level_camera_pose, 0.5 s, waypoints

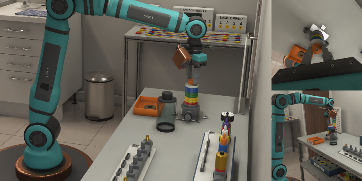R 253 602 1803, 0 100 0, 57 0 -82, 32. Camera 767, 1 34 94, 100 -2 0
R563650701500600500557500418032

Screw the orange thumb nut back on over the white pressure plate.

R563650701500600500513500401022
